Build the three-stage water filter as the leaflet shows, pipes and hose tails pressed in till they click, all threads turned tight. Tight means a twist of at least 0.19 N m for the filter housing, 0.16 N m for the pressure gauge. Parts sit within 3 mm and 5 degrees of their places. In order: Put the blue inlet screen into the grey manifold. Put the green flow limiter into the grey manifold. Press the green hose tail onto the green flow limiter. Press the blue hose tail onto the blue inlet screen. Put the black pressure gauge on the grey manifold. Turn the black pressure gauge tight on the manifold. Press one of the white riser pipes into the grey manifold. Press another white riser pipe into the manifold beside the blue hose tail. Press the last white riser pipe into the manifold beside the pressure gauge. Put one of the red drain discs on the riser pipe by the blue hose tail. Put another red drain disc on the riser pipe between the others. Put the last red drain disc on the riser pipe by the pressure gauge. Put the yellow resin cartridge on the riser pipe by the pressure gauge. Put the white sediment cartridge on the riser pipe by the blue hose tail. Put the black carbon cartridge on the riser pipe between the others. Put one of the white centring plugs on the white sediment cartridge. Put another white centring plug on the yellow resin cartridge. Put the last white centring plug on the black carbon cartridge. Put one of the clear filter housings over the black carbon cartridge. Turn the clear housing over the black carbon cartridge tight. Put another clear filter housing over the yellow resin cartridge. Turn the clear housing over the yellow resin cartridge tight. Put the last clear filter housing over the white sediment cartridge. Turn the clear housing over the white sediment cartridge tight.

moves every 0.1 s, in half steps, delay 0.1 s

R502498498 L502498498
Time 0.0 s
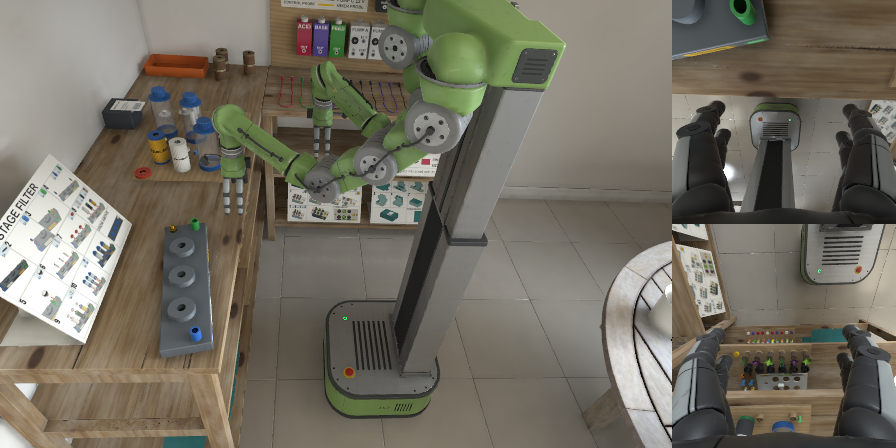C543 R505710576500600500505500400126t518426647i518574647m482574647r482426647e564672533 L443710498500600500495500600126t518574647i518426647m482426647r482574647e511664464

R500500504504496498500t500506500i500494500m500494500r500506500 L503498490500498500500
R499502514508488495500t500512500i500489500m500489500r500511500e494496505 L502498478500496500500
R491504533517474492500t500511500i500489500m500489500r500511500e487494511 L501496468500494500500e501500492
R481504554527458488500t500509499i500490499m500490499r500510499 L501494462500492500500e502510482
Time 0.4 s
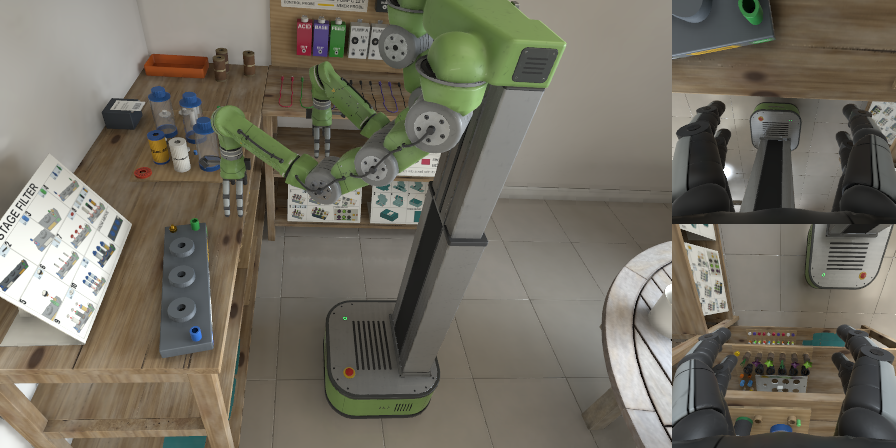C543 R503710580503600507515506401111t518437647i518563647m482563647r482437647e562671534 L443709494500600500492500600126t518574647i518426647m482426647r482574647e511665462

R470500565535448483500t500506500i500489500m500489500r500511500 L502496454500492500500
R460492572538442480500t500505500i500489500m500489500r500511500 L501496446500490500500
R450482571540440480500t500505500i500488500m500488500r500512500 L503494442500488500500
R440476568540440480500t500507500i500489500m500489500r500511500 L504496437500488500500
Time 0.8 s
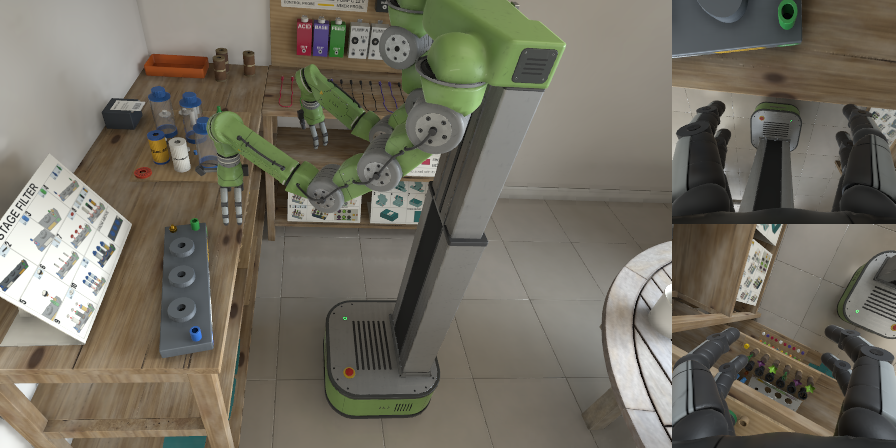C543 R496710594508595531551523417093t518443647i518552647m482552647r482448647e557672537 L443709485500600500485500599126t518574647i518426647m482426647r482574647e512667459

R433470560540440480500t500508500i500489500m500489500r500511500 L506492437500488500500
R426464551540440480500t500508500i500488500m500488500r500512500 L508492437500486500500
R419458541540442480500t500509500i500488500m500488500r500512500 L508494437498486500500
R415454534540444480500t500509500i500488500m500488500r500512500 L509494439498488498500
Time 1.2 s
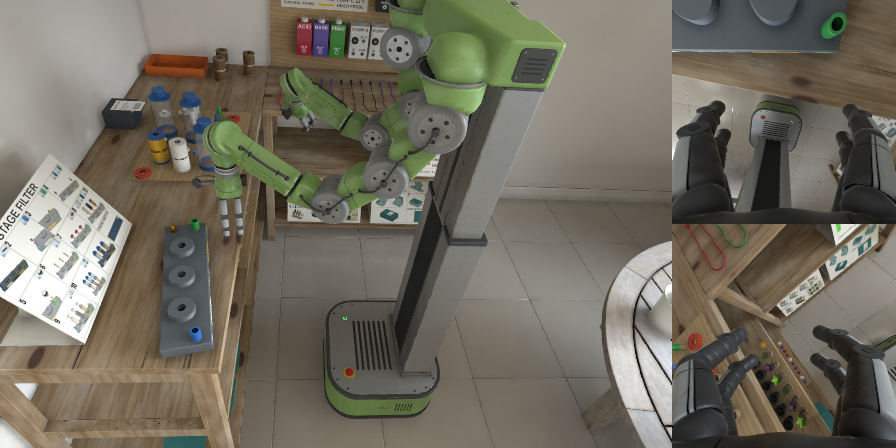C543 R480703608502580560584531456070t518453647i518538647m482538647r482462647e549673541 L444707471499600501476499597126t518574647i518426647m482426647r482574647e515670452

R412452524541446482500t500509500i500488500m500488500r500512500 L511494439500488498500
R409450514541446484500t500511500i500488500m500488500r500512500 L513494439500486500500
R410448506539448484500t500512500i500494500m500494500r500506500 L515494438500486500500
R411448498539452484500t500512500i500494500m500494500r500506500 L517494440500486498500
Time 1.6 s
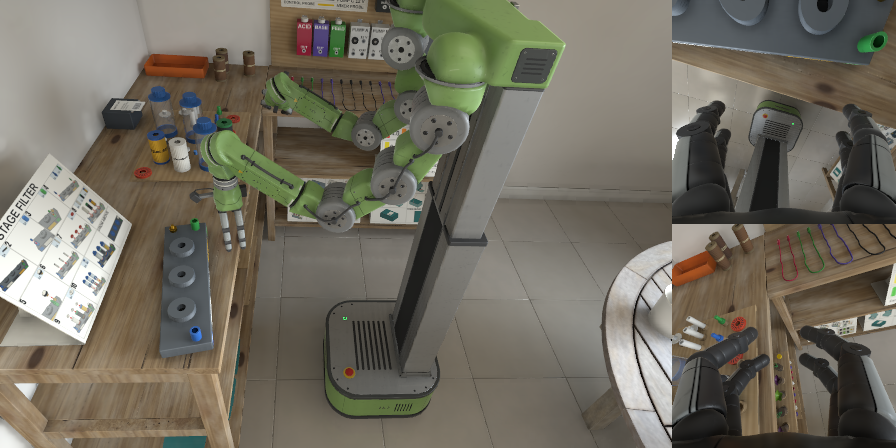C543 R460693613484561578597524501043t518466647i518524647m482524647r482476647e542673542 L446706458499600501466499594126t518574647i518426647m482426647r482574647e517672447

R411446488539454484500t500512500i500497500m500497500r500503500 L519494440498486498500
R412446480539454486500t500509497i500483495m500483495r500517495 L519494440498486500500
R415446474537456489500t500502500i500499500m500499500r500501500 L519494442500486500500
R417448465537458489500t500505499i500495498m500495498r500505498 L521494442500486500500
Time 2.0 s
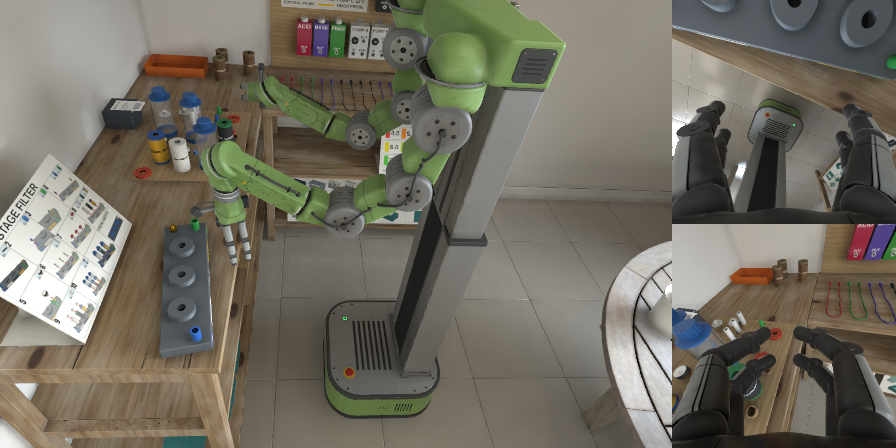C543 R437680610460538583591504541018t518479645i518513645m482513645r482487645e536673542 L451705444500600500455499589126t518574647i518426647m482426647r482574647e523671440

R418446459539458488500t500500501i500507502m500507502r500493502 L523492442500484500500
R422448455539458488500 L525492442500484500500
R425448449537460491500 L527494443498486498500
R428450442539460492500 L527494443498486498500
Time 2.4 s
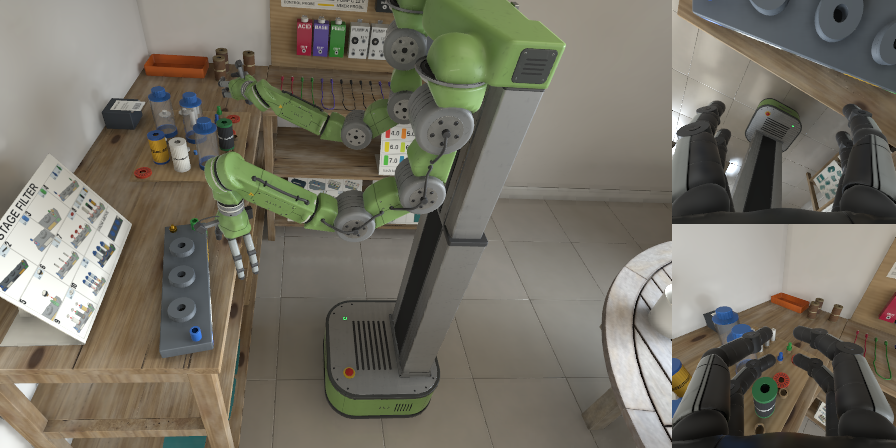C543 R421669601442522578577484562023t518480646i518519646m482519646r482481646e533672541 L455704433499600501446499584126t518574647i518426647m482426647r482574647e527670437

R434452438540460494500 L527492445500484500500
R438452433540460494500 L529494447500484500500
R441452427542460496500 L531494447498484498500
R447452422542460498500 L533494447498484498500
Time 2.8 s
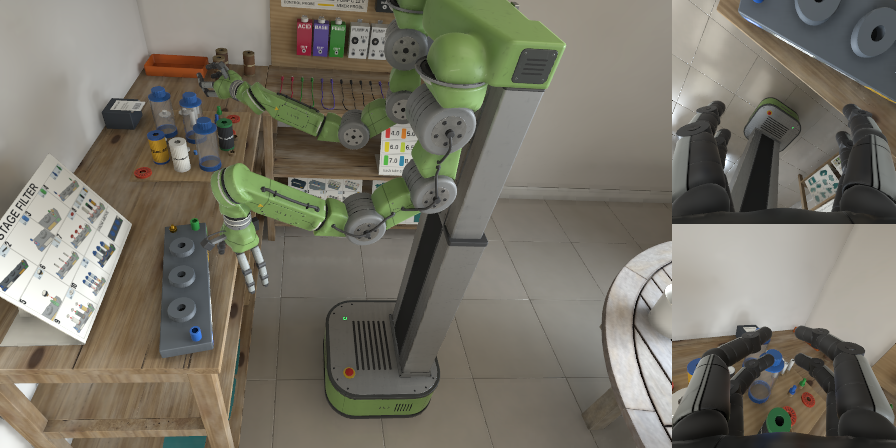C543 R404657585420502560553457573025t518480646i518520647m482520647r482480647e530672540 L462702419500600500435500576126t518574647i518426647m482426647r482574647e533668433

R455456420542460498500 L534492449500484500500
R462458417544458500500 L536492451500484500500
R472466414544458500500 L536492451498484500500
R478472414546460498500 L538492450498484500500
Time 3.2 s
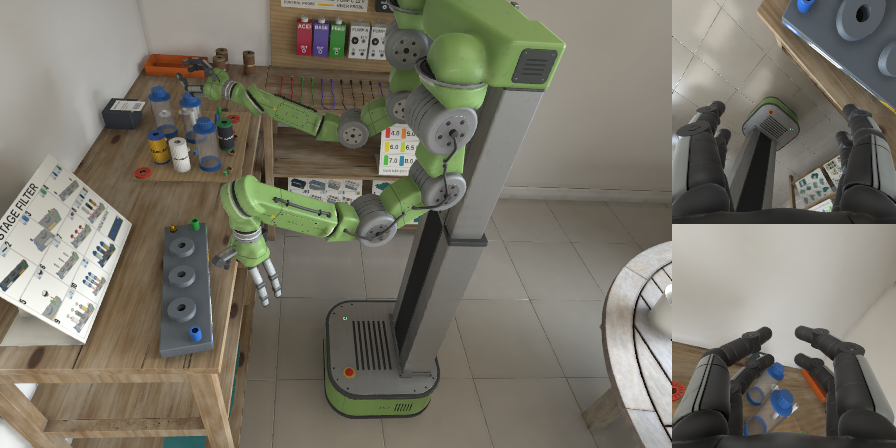C543 R396649568407489536534436569025t518480646i518520647m482520647r482480647e530670539 L468701409500600500427499569126t518574647i518426647m482426647r482574647e537667431

R484482413546460498500 L538492452500482500500
R490490415544460498500 L540492454500482498500
R496500416544462498500 L542494454500482498500
R502508415544464496500 L542494454500482498500
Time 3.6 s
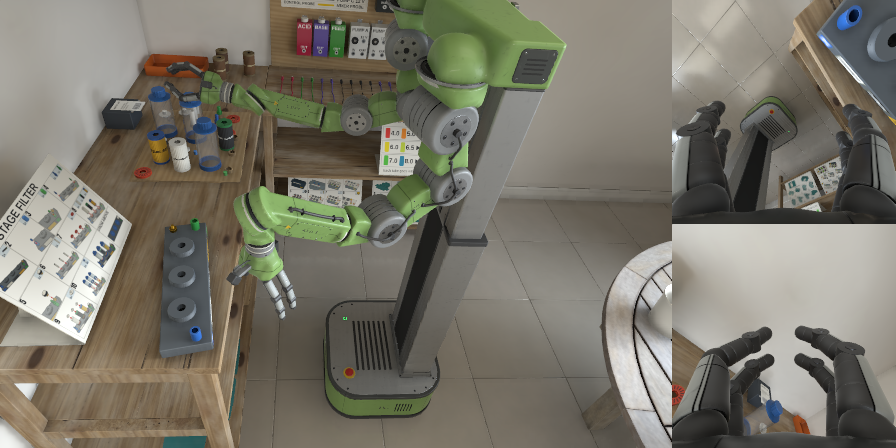C543 R392646549401484504516415551025t518480646i518520647m482520647r482480647e531659539 L477700399500600500419500558126t518574647i518426647m482426647r482574647e542665429

R508522415543464492500e498456500 L542492456498482500500
R513530417545462492500e498480502 L544492458498482500500
R519538420545460490500 L547492460500482500500
R525538421543460488500e498496502 L547492462500482498500
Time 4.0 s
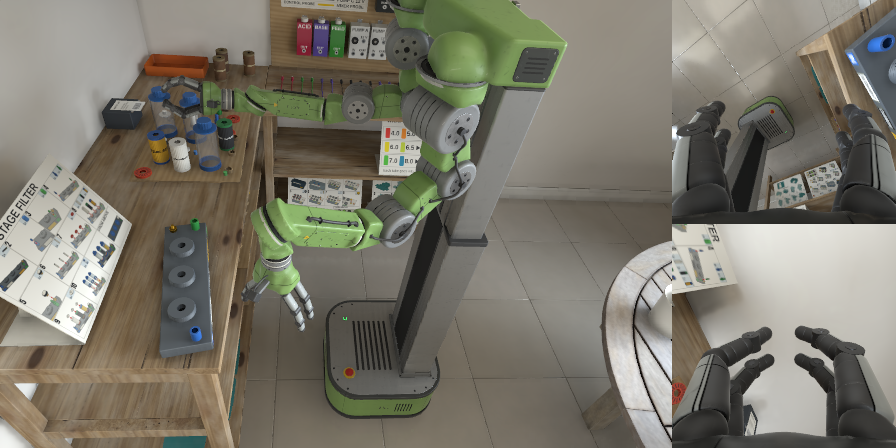C543 R394651529404492474502402522025t518480646i518520647m482520647r482480647e531649539 L486698389499600500411499546126t518574647i518426647m482426647r482574647e546664428

R533540425543460486500e500512500 L547492462498482498500
R540540430541458484500e498510500 L549492461498482498500
R545542440540460480500e496504500 L551492463500480500500
R548540451540464478500e496502498 L549490465500480500500
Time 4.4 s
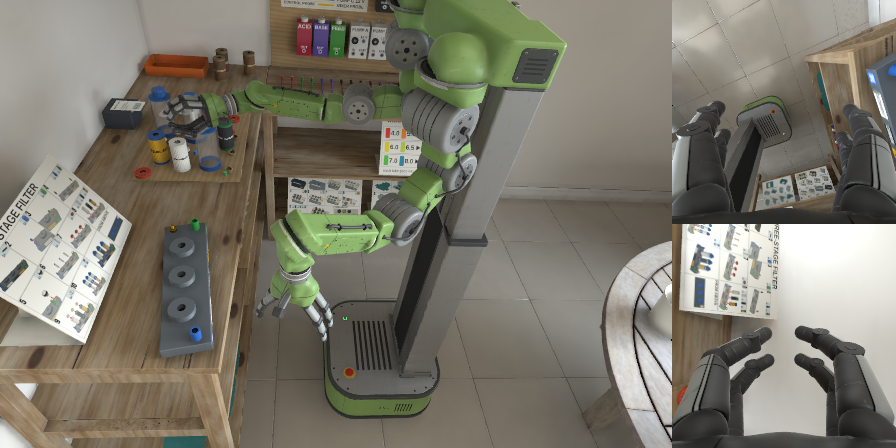C543 R403662511418517446489402485025t518480646i518520647m482520647r482480647e531650539 L498696380499600500405499531126t518574647i518426647m482426647r482574647e551662428

R549538467538470476500e496500498 L551490467500480498500
R551536483538476474500e496500498 L553492467500480498500
R550534499538482472500e496500498 L553492469498480500500
R547530514536488471500e494502499 L554492471498482500500
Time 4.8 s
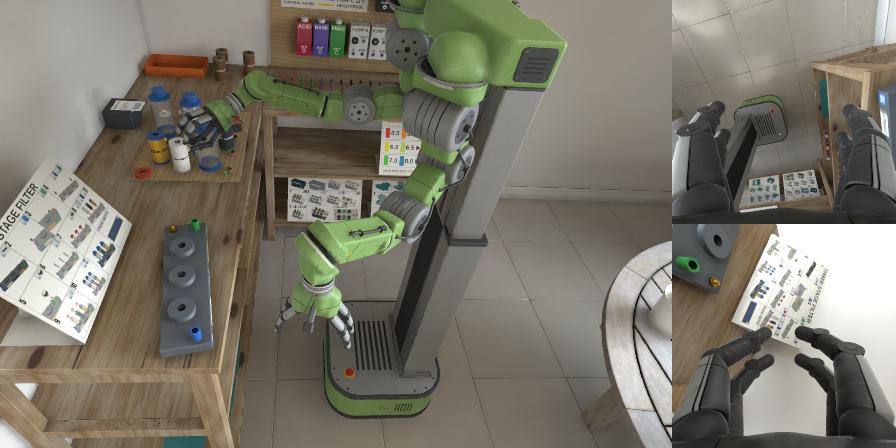C543 R412671506432543441479411459025t518480646i518520647m482520647r482480647e532650539 L508695373499600500402499518126t518574647i518426647m482426647r482574647e553660428

R545524528535494471500e492500499 L554490471500480498500
R542518540538500472500e492500499 L554492473500480498500
R541510551538506474500e494500499 L556492475500480498500
R542504560538512474500e494502497 L556492477500480498500
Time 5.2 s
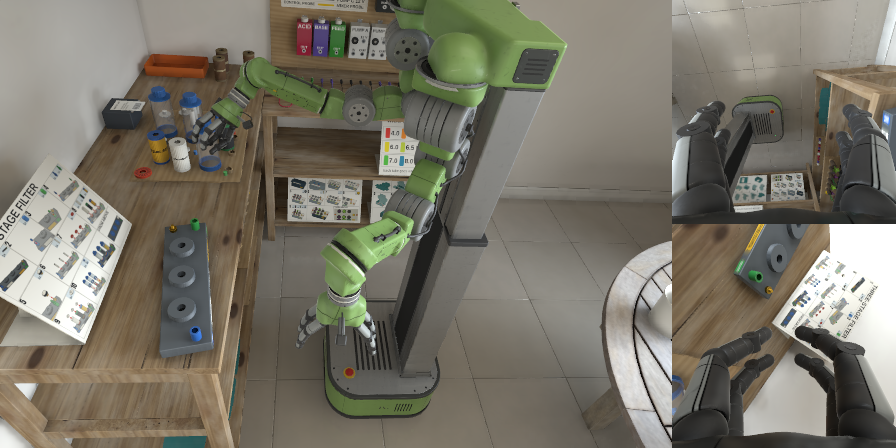C543 R423677515446573458462434435025t518480646i518520647m482520647r482480647e531651538 L521693366500600500400500501126t518574647i518426647m482426647r482574647e557658428

R543494570538518476500e492502497 L554490479500480500500
R541484581540524478500e488508497 L555492481500480500500e511478507
R540476583539528482500e490502497 L553490481498482498500e509478505
R539472581535528485500e492498497 L549492484498482498500e506488501
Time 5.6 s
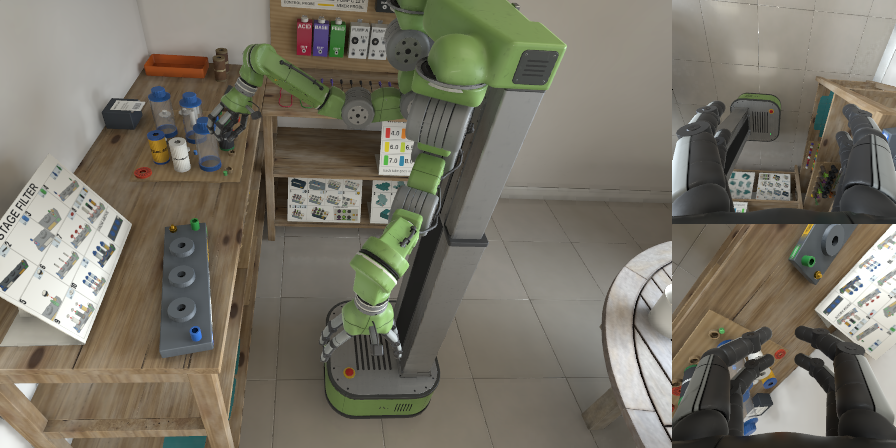C543 R430675530453587485446458427025t518480646i518520647m482520647r482480647e531652538 L531691362500600500401500488126t518574647i518426647m482426647r482574647e558656429

R534472569529526489500e494498499 L543494486500484500500
R527472554524522494500e496496498 L533494491500488500500
R522480538516516495500e496496498 L526496494500492498500
R516486527512512497500e494500499 L522496494500494498500
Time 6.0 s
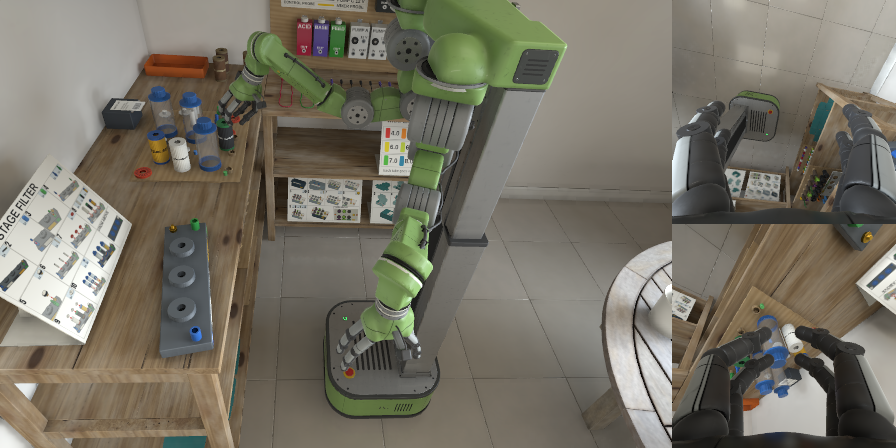C543 R437670544458590509431475432025t518480646i518520647m482520647r482480647e530652537 L539690360500600500403500478126t518574647i518426647m482426647r482574647e560654429

R510490517508508497500e496502498 L514496497500496500500
hold
hold
hold
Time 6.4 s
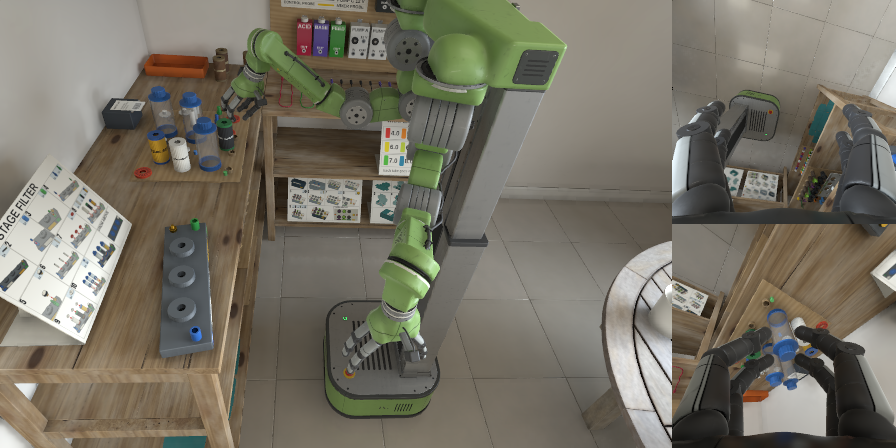C543 R438669547460590515428479434025t518480646i518520647m482520647r482480647e529652537 L541690359500600500403500475126t518574647i518426647m482426647r482574647e560653429

hold
hold
R504498502
L504498502
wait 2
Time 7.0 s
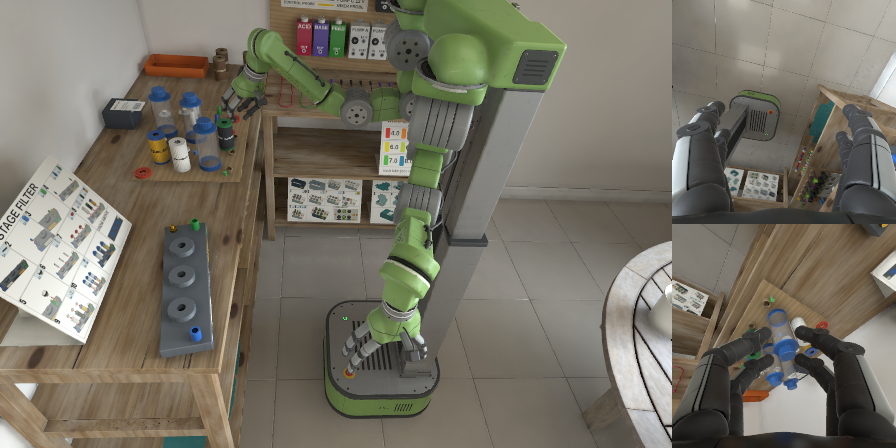C543 R439668547460590515428479434025t518480646i518520647m482520647r482480647e529652537 L542690359500600500403500475126t518574647i518426647m482426647r482574647e560653429

hold
R502498502 B501499503
B503496511
B506491523
B509486534
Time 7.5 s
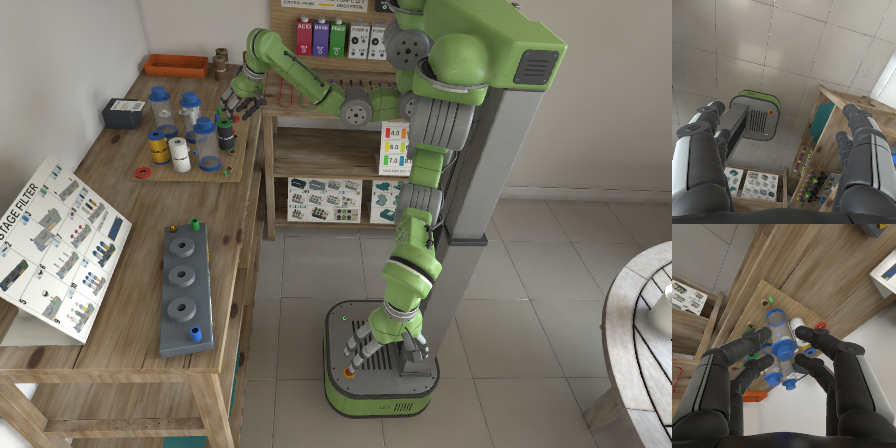C543 R437668545460590515429479433025t518480646i518520647m482520647r482480647e528652537 L543690359500600500403500474126t518574647i518426647m482426647r482574647e560653429

B511483544
B514480553
B516477561
B518474568
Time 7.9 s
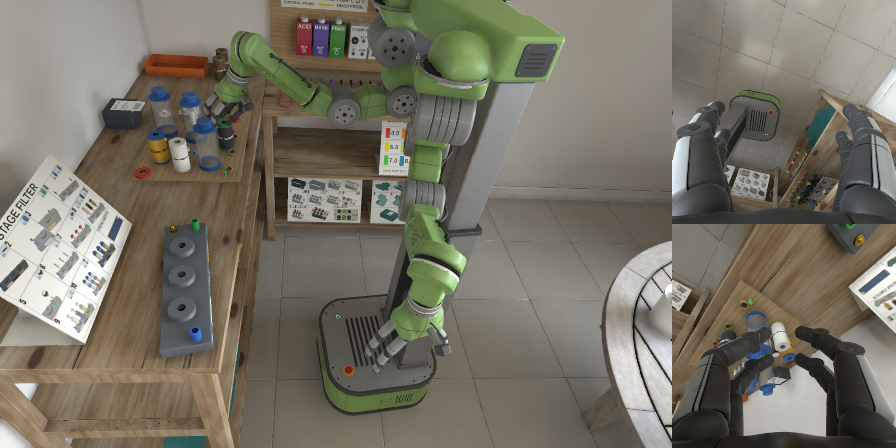C543 R424668532458590508440479423025t518480646i518520647m482520647r482480647e513652536 L557690363500600500408500460126t518574647i518426647m482426647r482574647e564653436

L502500500 B520472573
B521471576
B521471578
B521471578
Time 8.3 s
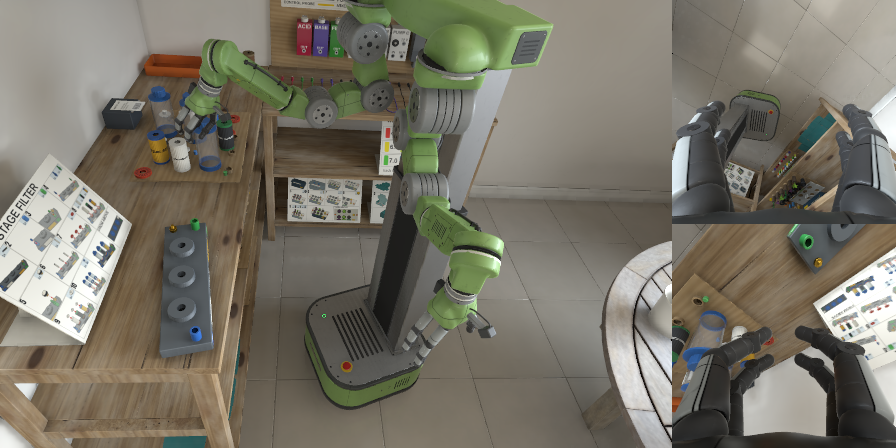C543 R409668507457591499458479411025t518480646i518520647m482520647r482480647e494652531 L576690372500600500420500440126t518574647i518426647m482426647r482574647e566653445

B521472576
B520473572
B518475567
B516477560
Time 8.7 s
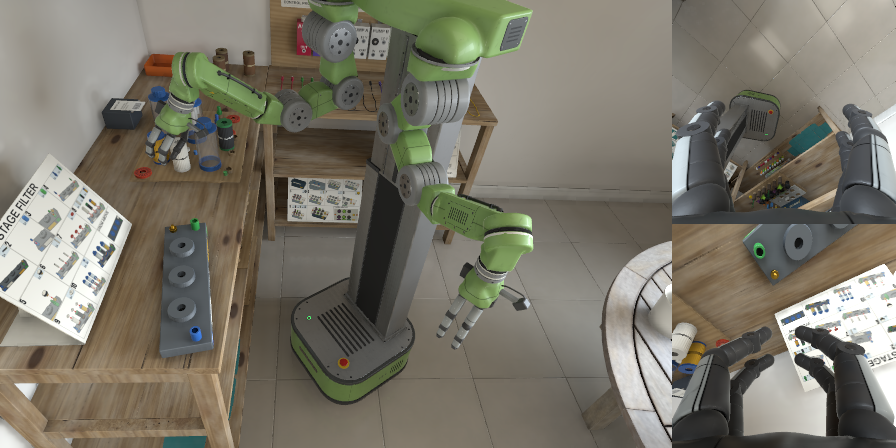C543 R399668479459591489479480404025t518480646i518520647m482520647r482480647e476652522 L592690386500600500435500424126t518574647i518426647m482426647r482574647e566653454

B514480552
B511484543
B508488533
B506491522
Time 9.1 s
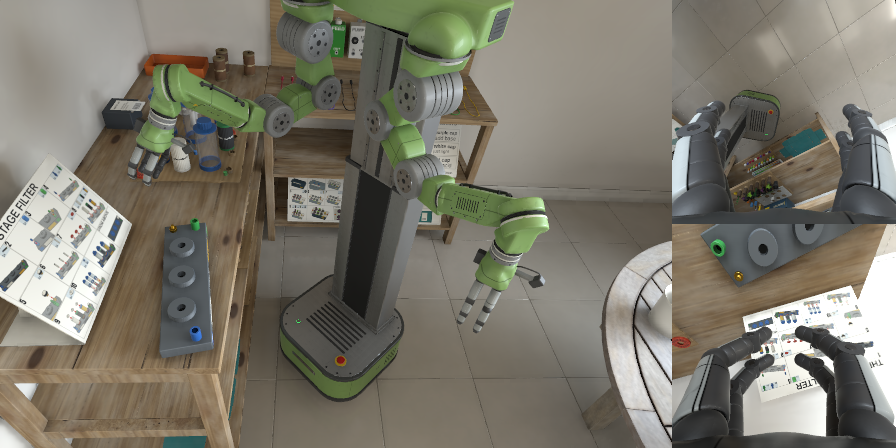C543 R396669460461591483494480402025t518480646i518520647m482520647r482480647e467652515 L601690396500600500448500415126t518574647i518426647m482426647r482574647e565653460

B503495511
hold
hold
hold
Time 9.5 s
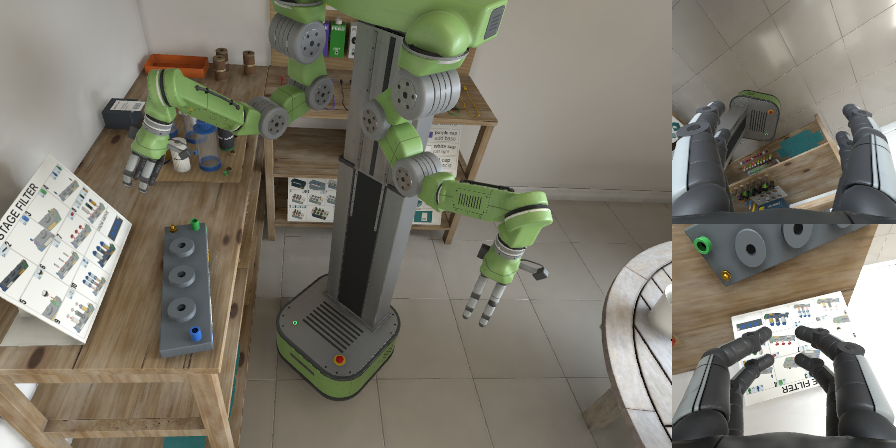C543 R396668456461591482497480402025t518480646i518520647m482520647r482480647e466652514 L602690399500600500450500413126t518574647i518426647m482426647r482574647e565653460

E488501
E462504
E434506
E419508
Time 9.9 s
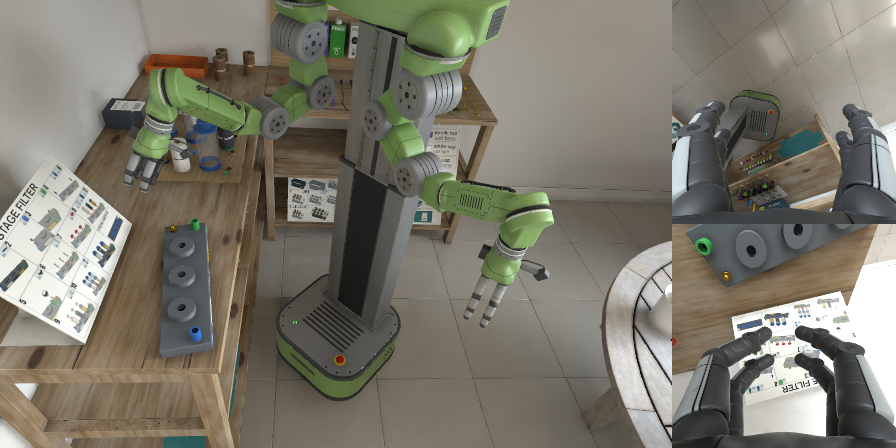C543 R396668456461591482497480402025t518480646i518520647m482520647r482480647e466652514 L603690398500600500450500413126t518574647i518426647m482426647r482574647e565653460

E426507
E451505
hold
hold
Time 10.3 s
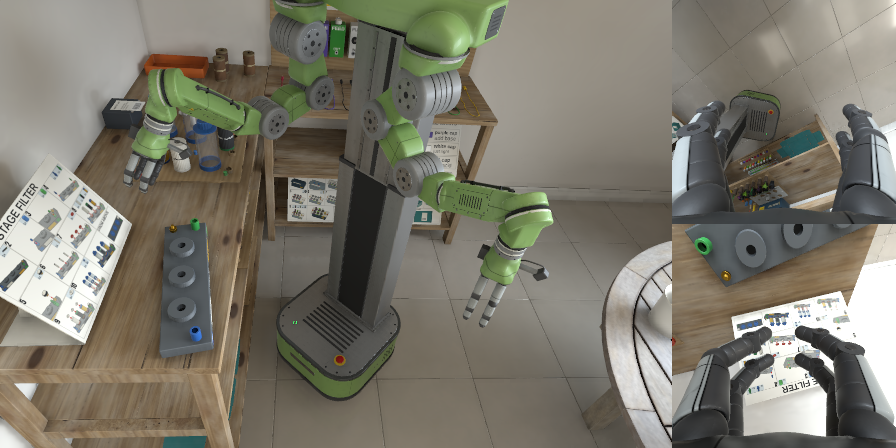C543 R396668456461591482497479402025t518480646i518520647m482520647r482480647e466652514 L602690398500600500450500413126t518574647i518426647m482426647r482574647e565653460

hold
hold
hold
hold
R491504510504502499500
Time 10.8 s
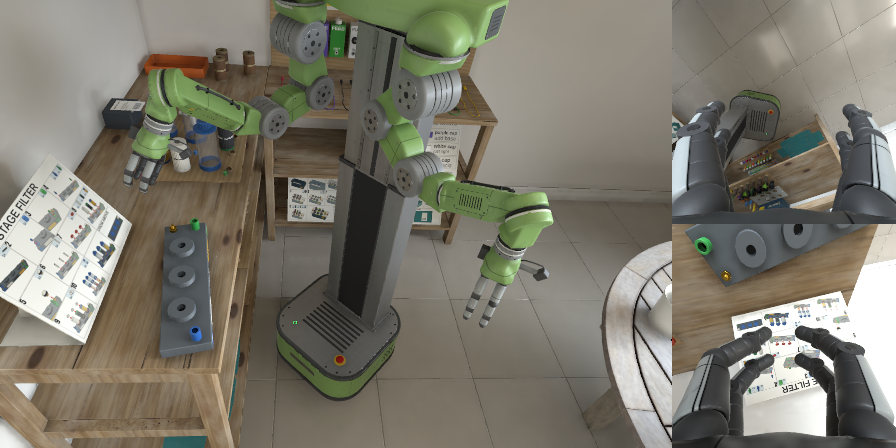C543 R396668456461591482497480402025t518480646i518520647m482520647r482480647e466652514 L602690398500600500450500413126t518574647i518426647m482426647r482574647e565653460

R477512518509502499500
R458522531516504495500
R441532544523508493500
R431538556525510493500
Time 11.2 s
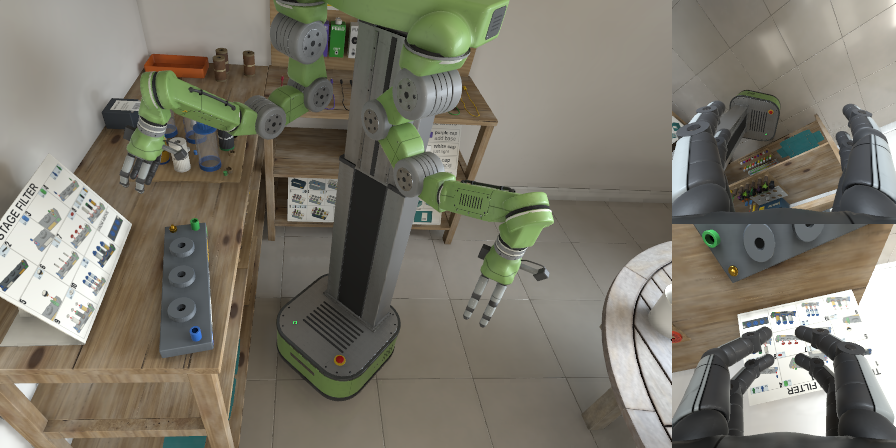C543 R389672461464593492494489401025t518480646i518520647m482520647r482480647e460650511 L603690398500600500450500413126t518574647i518426647m482426647r482574647e565653460

R428540565524508491500
R433538575518508489500
R443536585512506489500
R457532593502504488500
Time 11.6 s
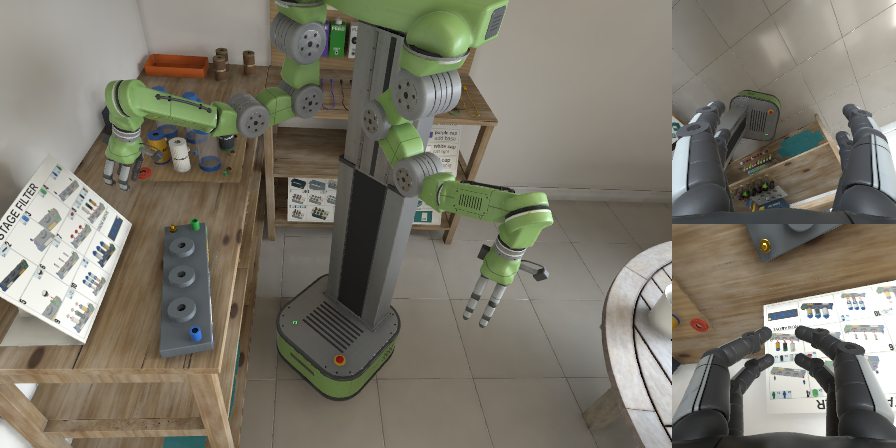C543 R375680473470595508488505401025t518480646i518520647m482520647r482480647e453649510 L602690398500600500450500413126t518574647i518426647m482426647r482574647e565653460

R467526601494504485500
R478522606489504484500
R486520609483504482500
R492520609481506481500
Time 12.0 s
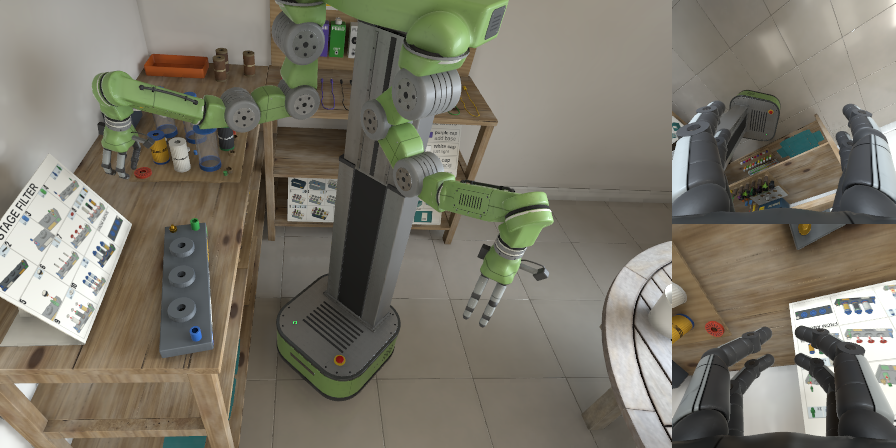C543 R368687494482598506486503401025t518480646i518520647m482520647r482480647e447649518 L602690399500600500450500413126t518574647i518426647m482426647r482574647e565653460

R496516608481508481500e479496550
R500516609483510480500
R503518608488510479500
R505520609492512479500
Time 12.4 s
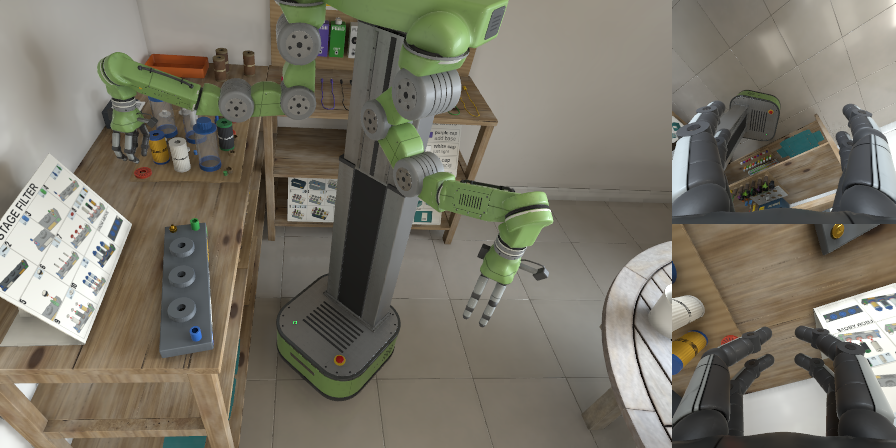C543 R366691517497600492480492402025t518480646i518520647m482520647r482480647e443648530 L602690399500600500450500413126t518574647i518426647m482426647r482574647e565653460

R505520607495516477500
R508520606499518479500
R512520605503516478500
R517520604507516479500
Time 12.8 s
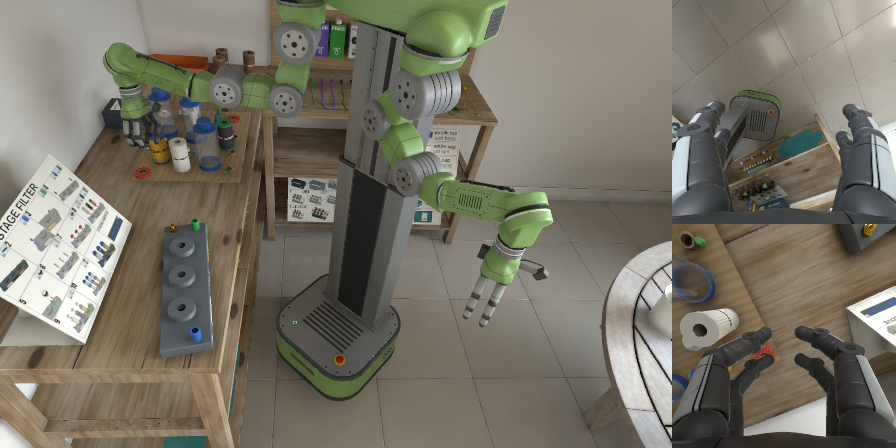C543 R367696541512598487468492406025t518480646i518520647m482520647r482480647e436643540 L602690399500600500450500413126t518574647i518426647m482426647r482574647e565653460

R519518603509514480500
R525516603509508480500
R532514601508502482500e482500543 Le500498500
R544512596502494486500
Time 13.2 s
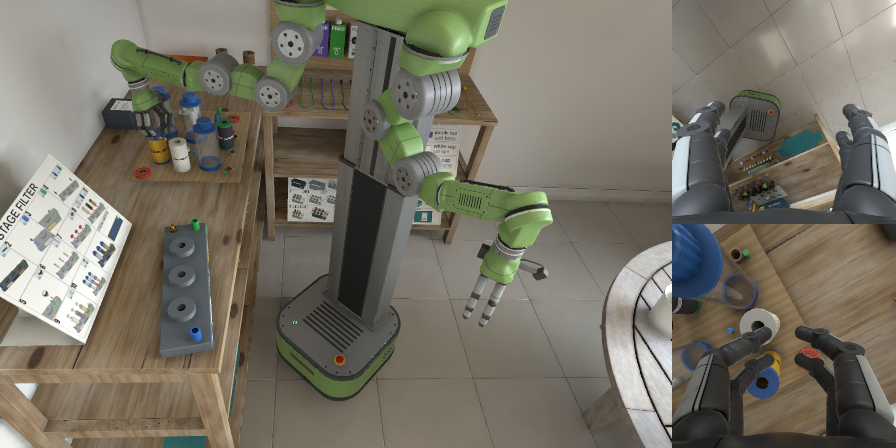C543 R371700564528595489458502409025t518480646i518520647m482520647r482480647e428639550 L602690399500600500450500413126t518574647i518426647m482426647r482574647e565653460

R552514591498484487500
R556526579495478490500
R555544562492476493500
R545562542490480497500
